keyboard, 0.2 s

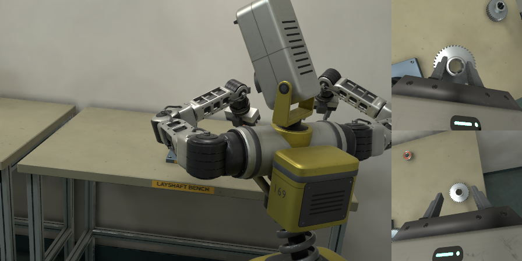R 484 480 1664, 3 82 58, 100 0 -5, 67. L 224 528 1559, 32 84 44, 81 0 -59, 44. Base. Camera 635, 2 32 95, 100 -8 0

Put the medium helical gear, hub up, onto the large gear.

R> a3 f42 w18 k3 L> a31 r37 w2 q9 x10
